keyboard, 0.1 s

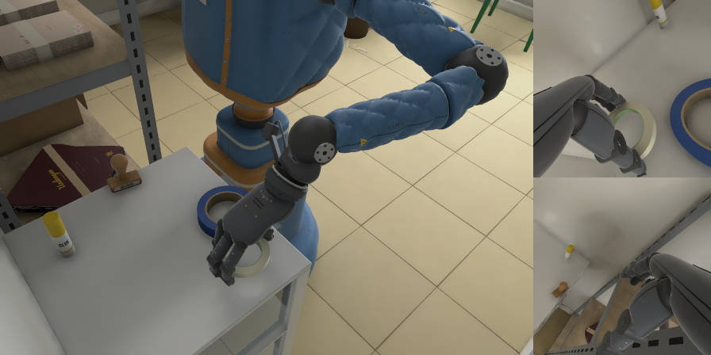R -222 245 748, 0 100 0, -75 0 -66, 96, tips 17 -13 122, 29 106 124, 6 107 125, -18 107 121. L -7 577 397, 0 100 1, 79 -1 61, 84, tips 17 5 124, 28 -96 126, 6 -97 125, -17 -95 121. Camera 633, 4 72 70, 100 -5 0

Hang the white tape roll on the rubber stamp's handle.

L> a15 r12 w11 e1 x15
